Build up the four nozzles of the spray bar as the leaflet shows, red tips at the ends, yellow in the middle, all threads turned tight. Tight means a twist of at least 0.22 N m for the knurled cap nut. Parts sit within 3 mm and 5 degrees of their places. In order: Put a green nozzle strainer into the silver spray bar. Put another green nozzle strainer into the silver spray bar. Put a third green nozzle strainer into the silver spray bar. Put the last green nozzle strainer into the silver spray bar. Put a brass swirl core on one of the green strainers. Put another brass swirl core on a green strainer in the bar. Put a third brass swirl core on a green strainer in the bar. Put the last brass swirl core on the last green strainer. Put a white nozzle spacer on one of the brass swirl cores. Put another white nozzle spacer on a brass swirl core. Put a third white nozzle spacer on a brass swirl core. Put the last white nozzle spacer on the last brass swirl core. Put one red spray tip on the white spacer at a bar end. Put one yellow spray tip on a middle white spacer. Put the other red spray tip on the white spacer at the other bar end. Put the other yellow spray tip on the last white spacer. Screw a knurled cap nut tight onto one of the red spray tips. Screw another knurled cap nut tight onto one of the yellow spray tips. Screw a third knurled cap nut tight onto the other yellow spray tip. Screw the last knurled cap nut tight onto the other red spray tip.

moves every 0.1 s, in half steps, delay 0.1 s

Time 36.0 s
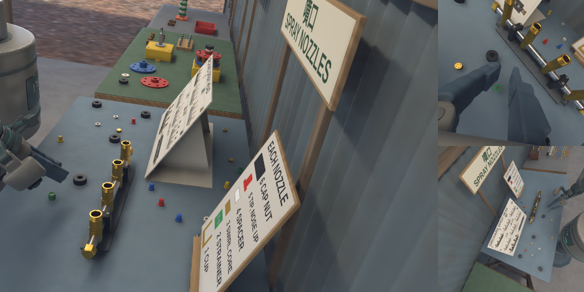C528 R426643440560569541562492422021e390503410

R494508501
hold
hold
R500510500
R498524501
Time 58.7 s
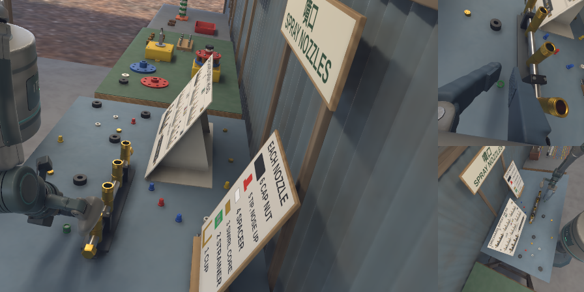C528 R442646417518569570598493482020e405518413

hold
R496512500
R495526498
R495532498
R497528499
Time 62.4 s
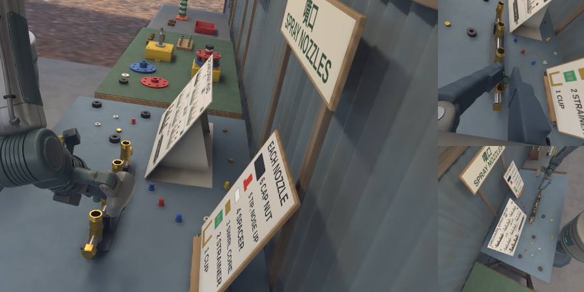C528 R460624408524569568597489476015e408508418

R497526495
R498518501
R498512501
R498508501
R498504501
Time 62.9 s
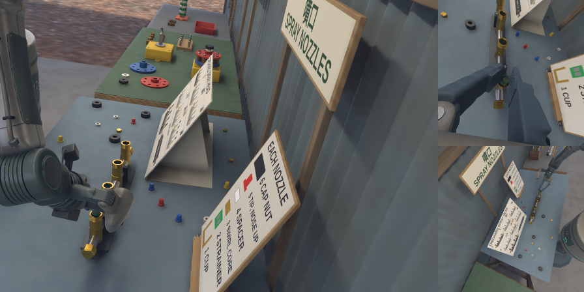C528 R460631406525569568596489476015e408515416

R499502503
R497500503
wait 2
R498496501500500500510
R498496501500500500506
hold
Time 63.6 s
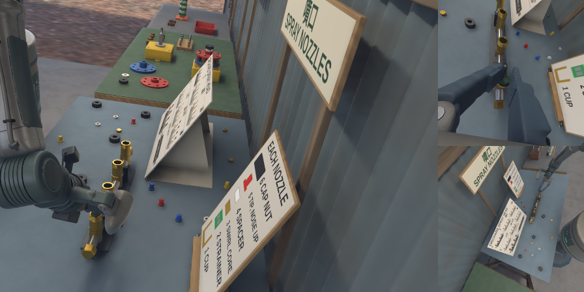C528 R460631406525569568596489476015e409516416

hold
hold
hold
R499476503
R499456507
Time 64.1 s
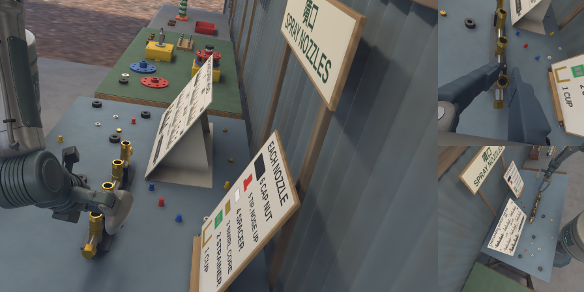C528 R460631406525569568596489476021e409516416

R495448537
R489458576502500499497
R484474602504498498500
R482488610505498497500
R481498612505498497500
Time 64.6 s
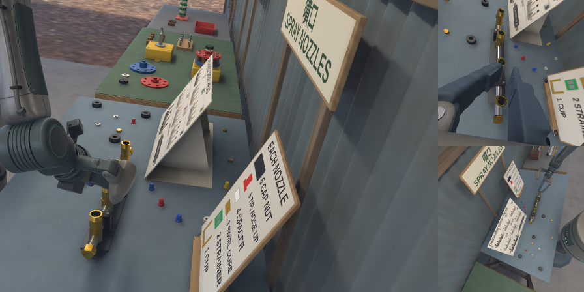C528 R459622419525569568596489476018e409501421

R483502611505498497500
R481504612505498497500
R481506612505498497500
R481506612505498497500
R483506611506498499500
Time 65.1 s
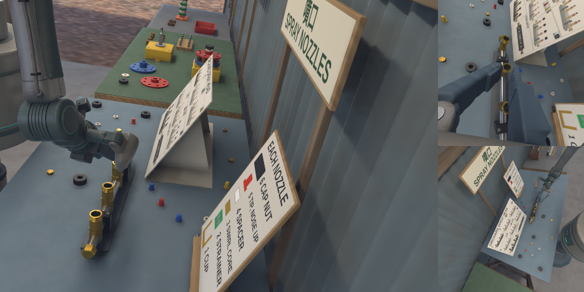C528 R455624447526565571596488477018e414494429

R483506611506498499500
R481506612505498497500
R481506612505498497500
R481506612505498497500
R481506612
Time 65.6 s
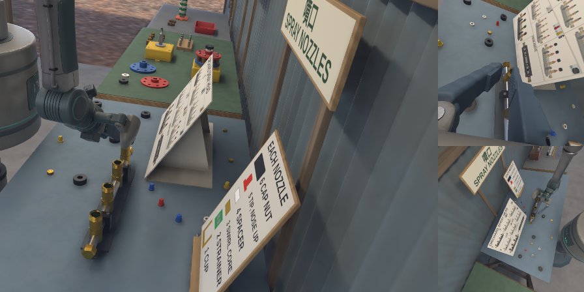C528 R451626476525561575597487478018e422493439

R481506612505500497500
R481506612506500499500
R481508612506498499500
R483510611505498497500
R482512610505498497500
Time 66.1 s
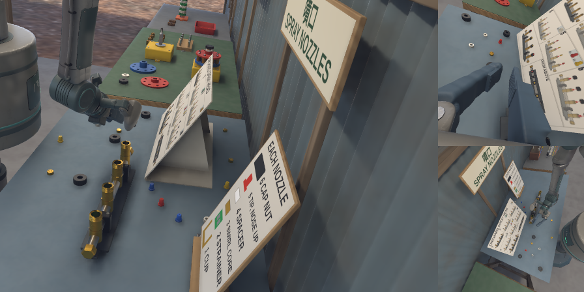C528 R447628504525558577597487478018e434496453

R482520608505500497500
R483528605505500497500
R484544598
R488558583504498498500
R489560553504500498500
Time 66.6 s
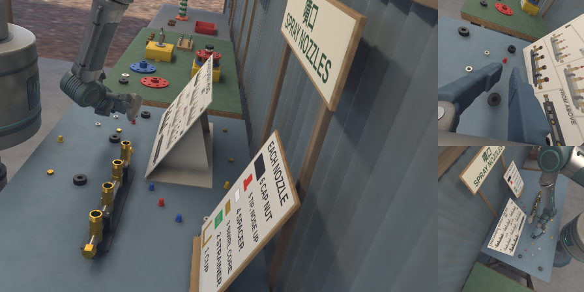C528 R443635531525555580597487478018e447508475

R494552525504500498500
R497530508
hold
R498498501
hold
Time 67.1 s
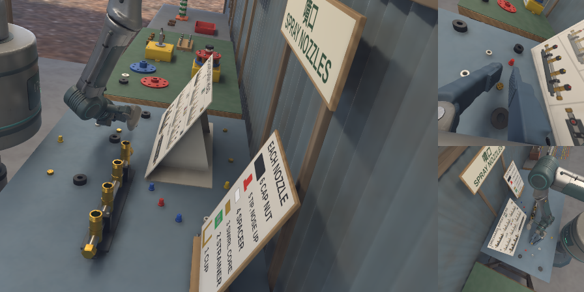C528 R442646539525553581597486479018e452521482

R498500501
R499514503
R499528503
R499532503
R500528500
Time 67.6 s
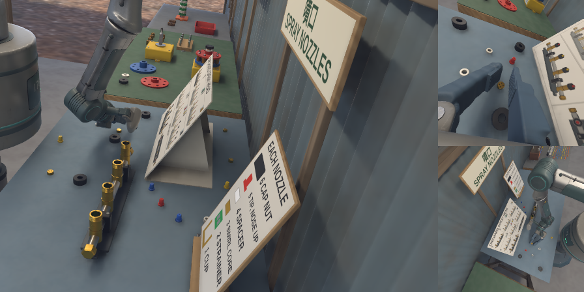C528 R442649539525553581597486479018e453524482

R498522501
R498518501
R498512501
R498508501
R498504501
